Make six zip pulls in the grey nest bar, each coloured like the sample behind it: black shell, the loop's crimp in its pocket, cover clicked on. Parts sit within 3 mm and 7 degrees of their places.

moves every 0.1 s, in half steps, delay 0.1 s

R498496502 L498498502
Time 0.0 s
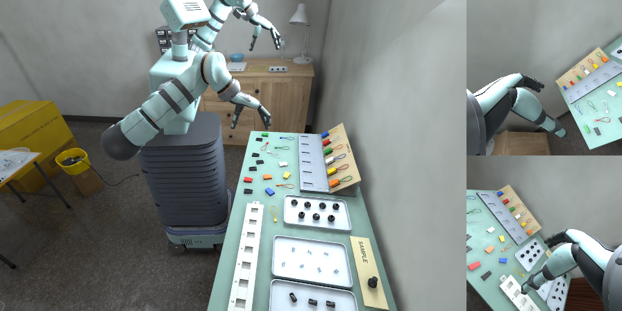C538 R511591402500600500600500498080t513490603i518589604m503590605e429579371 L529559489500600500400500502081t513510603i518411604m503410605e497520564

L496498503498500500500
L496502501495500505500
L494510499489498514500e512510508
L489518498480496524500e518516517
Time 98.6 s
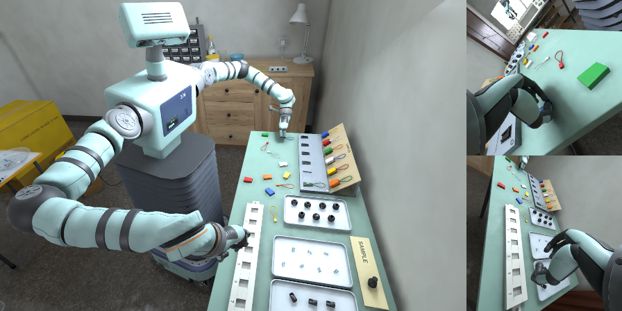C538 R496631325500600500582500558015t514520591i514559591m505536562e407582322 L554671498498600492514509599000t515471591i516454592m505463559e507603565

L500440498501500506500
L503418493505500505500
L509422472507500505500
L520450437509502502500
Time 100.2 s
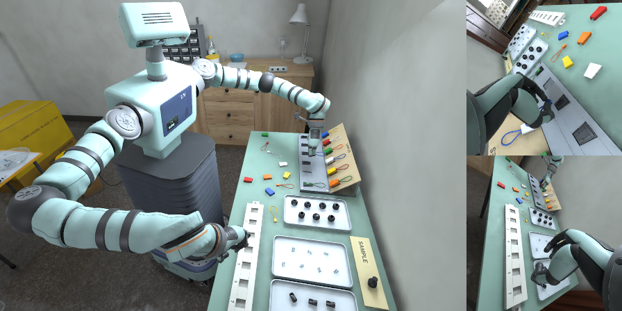C538 R496631324500600500582500558015t514520591i514559591m505536562e407582322 L574657444505599514516485598000t515471591i516454592m505463559e535605520

L496518501497500482500
hold
hold
hold
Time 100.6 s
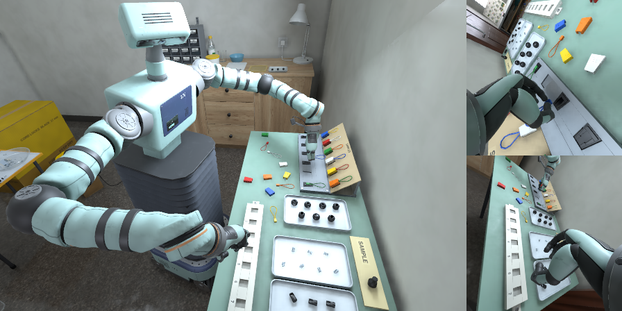C538 R496631325500600500582500558015t514520591i514559591m505536562e407582322 L575660444515598513515485598000t515471591i516454592m505463559e534608521

hold
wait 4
L493506503500498502500
L487514505501498506500
L489516504501498506500
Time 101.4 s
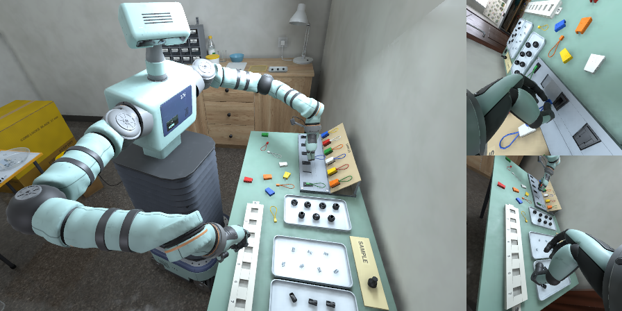C538 R496631325500600500582500558015t514520591i514559591m505536562e407582322 L574661444514598513514485598000t515471591i516454592m505463559e534608521

L493516503501498506500
L496514503501498504500
L498510502
L498506502
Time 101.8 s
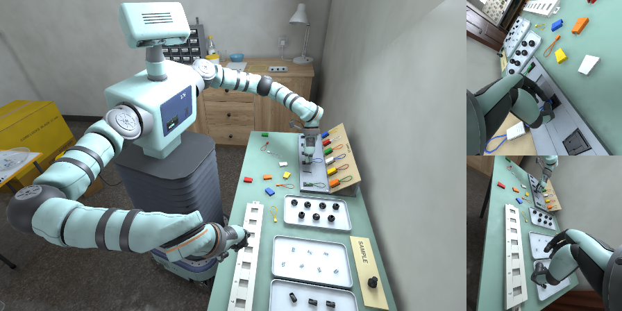C538 R496631325500600500582500558015t514520591i514559591m505536562e407582322 L572665444509599514513484598000t515471591i516454592m505463559e534610521

L498504502
L498500500
L496498501
L496498501
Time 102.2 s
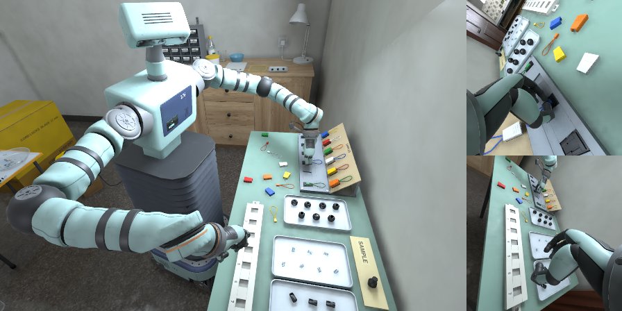C538 R496631325500600500582500558015t514520591i514559591m505536562e407582322 L572666444509598515513484598000t515471591i516454592m505463559e534611521

L498498500498500502500
L498498502491500508500
L501498504485502515500
L501500504481504520500
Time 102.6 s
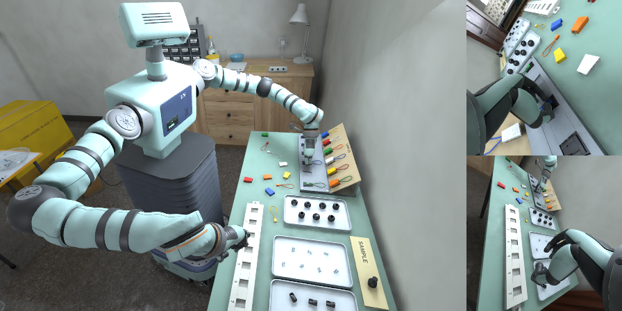C538 R496631325500600500582500558015t514520591i514559591m505536562e407582322 L572667444507599512514487598000t515471591i516454592m505463559e533611521

L501500504481502518500
L501500504488500511500
L498498502
hold
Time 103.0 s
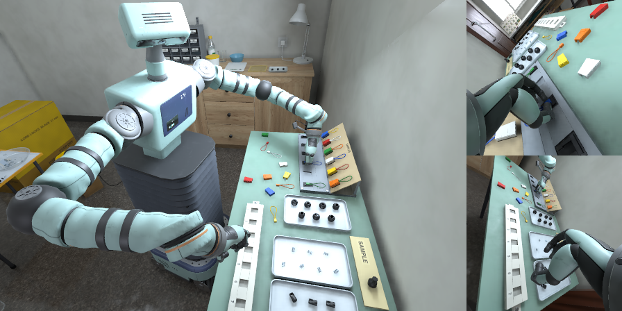C538 R496631325500600500582500558015t514520591i514559591m505536562e407582322 L572667444495600500516501599000t515471591i516454592m505463559e532615520

hold
hold
Lt500499499i500501500
Lt500500501i500501500
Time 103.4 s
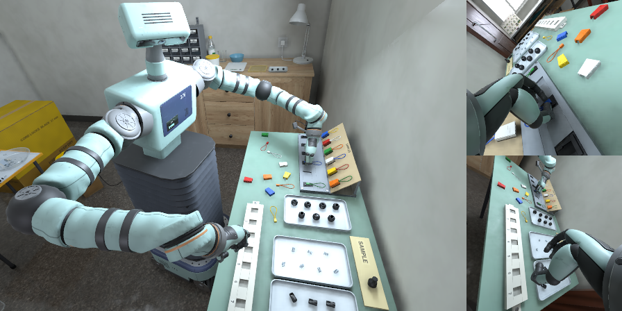C538 R496631325500600500582500558015t514520591i514559591m505536562e407582322 L572667444494600500516501599000t515471591i516454592m505463559e532615520

Lt500501500i500499500
Lt500502500i500498500
Lt500503500i500497500
Lt500504500i500496500
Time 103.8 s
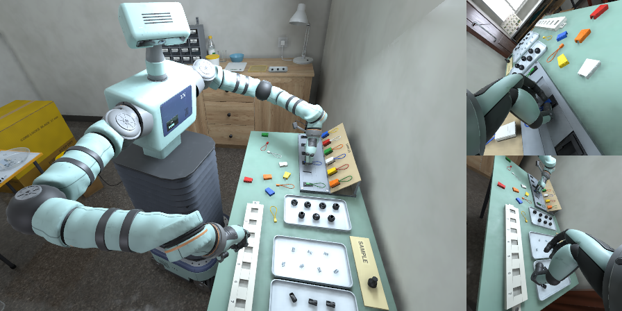C538 R496631325500600500582500558015t514520591i514559591m505536562e407582322 L572667444495600500516501599001t515472591i516453592m505463559e532615520

Lt500505500i500496500
Lt500505500
Lt500502500
Lt500499500i499498500m500500501
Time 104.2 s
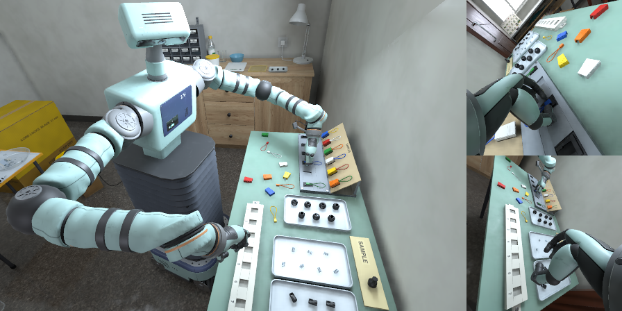C538 R496631325500600500582500558015t514520591i514559591m505536562e407582322 L572667444495600500516501599008t515477591i516449592m505463559e532615520

Lt500497500m500500502
Lm500500503
hold
hold
L498492502t500501500i500499500
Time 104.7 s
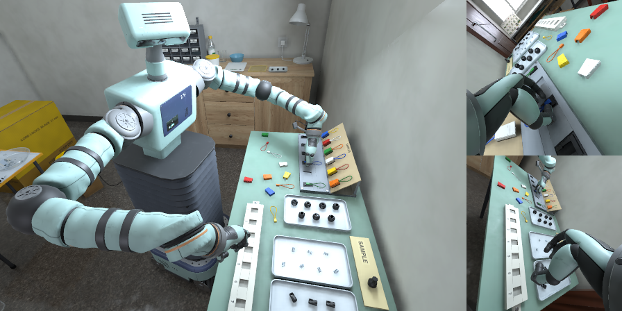C538 R496631325500600500582500558015t514520591i514559591m505536562e407582322 L572667444495600500516501599008t515475591i515447592m505463562e532615520

L498470502t499506500i499494500
L494448503500498500500i499493500
L474434505502490498500
L449434510501482496500t500502500
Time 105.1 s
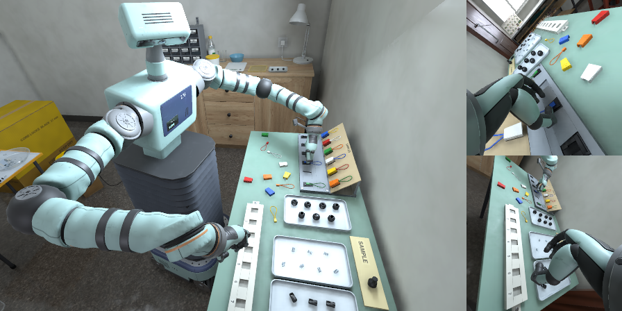C538 R496631325500600500582500558015t514520591i514559591m505536562e407582322 L572662444495600500515501599014t514479591i514442592m505463562e533612522

L425458514499480496500
L411490515499480496500t500501500
L427518512500484498500
L453536509500488498500
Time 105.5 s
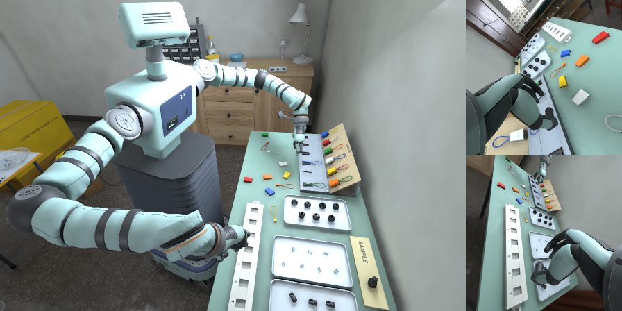C538 R496631325501600500582500558015t514520591i514559591m505536562e407582322 L557653446499600500501500600017t514481591i514439592m505463562e530606536

L478536504500490498500
L492528502500494500500
hold
L498502502
